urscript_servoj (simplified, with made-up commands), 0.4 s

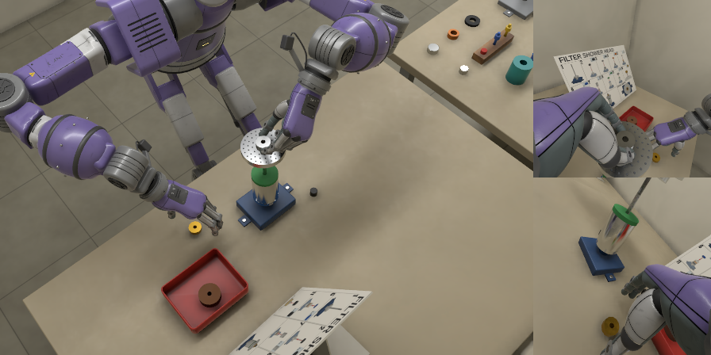R joints -23 94 50 120 98 -46 -16, 451 -287 52, 0 0 -100, 71 70 0, 89, tips 15 -4 125, 21 99 126, 4 102 125, -12 102 122. L joints 115 21 -57 100 83 -70 59, 494 -118 254, -33 -55 -77, -87 50 2, 14, tips 15 -26 125, 15 -66 125, 7 -44 66, -10 -41 59. Torso joints 313. Base. Camera 1044 -469 1142, -45 29 -84, 57 82 -2
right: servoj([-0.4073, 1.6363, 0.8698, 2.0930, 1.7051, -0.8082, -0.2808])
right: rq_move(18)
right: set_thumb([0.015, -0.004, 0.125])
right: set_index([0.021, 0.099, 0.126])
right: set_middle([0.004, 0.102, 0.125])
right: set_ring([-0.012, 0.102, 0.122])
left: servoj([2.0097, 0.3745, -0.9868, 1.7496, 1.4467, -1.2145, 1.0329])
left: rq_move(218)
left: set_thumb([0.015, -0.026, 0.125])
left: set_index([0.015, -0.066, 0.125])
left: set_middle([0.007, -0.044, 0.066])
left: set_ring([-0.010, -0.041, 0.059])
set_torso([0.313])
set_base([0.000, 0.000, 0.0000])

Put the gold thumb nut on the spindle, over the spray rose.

right: servoj([-0.4356, 1.6490, 0.8400, 2.0757, 1.6959, -0.7562, -0.2997])
right: rq_move(108)
right: set_thumb([0.015, 0.015, 0.125])
right: set_index([0.021, 0.081, 0.126])
right: set_middle([0.004, 0.082, 0.125])
right: set_ring([-0.012, 0.083, 0.122])
left: servoj([1.9926, 0.3788, -0.9924, 1.7562, 1.4391, -1.2058, 1.0312])
left: rq_move(255)
left: set_thumb([0.016, -0.033, 0.123])
left: set_index([0.016, -0.059, 0.124])
